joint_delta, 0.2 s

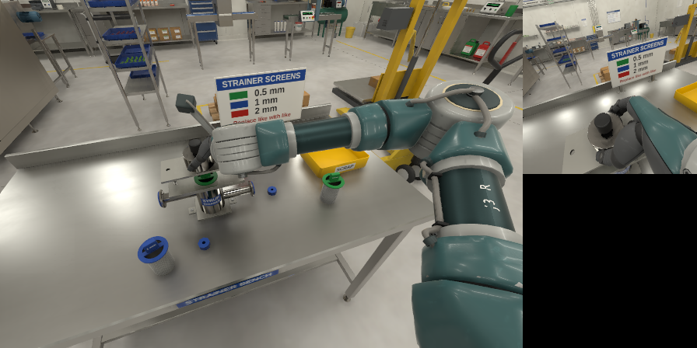R joints 106 43 -102 122 -137 68 -36, 575 -15 193, 41 59 -70, 82 -57 0, 63, tips 13 7 124, 22 85 125, 5 86 125, -9 41 59, -21 40 53. Torso joints 668. Base. Camera 133 -30 515, 70 -23 -68, -31 -95 0

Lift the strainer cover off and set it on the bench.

R510438514455529494490485t506545489i499478497m500477495r500501498l500501499 T503 B500500500
